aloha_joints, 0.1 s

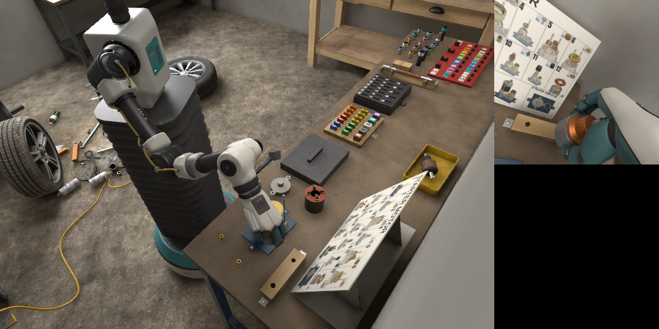R joints 39 27 80 3 -89 32, 565 -491 214, 1 0 -100, 73 -68 1, 41, tips 15 18 124, 23 73 125, 7 74 125, -10 42 56, -22 42 51. Torso joints 441. Base. Camera 684 -927 970, -23 64 -73, 97 24 -10
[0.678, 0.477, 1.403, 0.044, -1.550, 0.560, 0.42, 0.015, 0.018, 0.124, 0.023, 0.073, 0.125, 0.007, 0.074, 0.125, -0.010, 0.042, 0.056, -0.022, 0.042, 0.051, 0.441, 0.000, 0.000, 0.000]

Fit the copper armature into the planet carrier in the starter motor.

[0.739, 0.380, 1.488, -0.114, -1.730, 0.629, 0.27, 0.018, 0.057, 0.111, 0.021, 0.052, 0.119, 0.006, 0.053, 0.118, -0.010, 0.042, 0.056, -0.022, 0.042, 0.051, 0.441, 0.000, 0.000, 0.000]
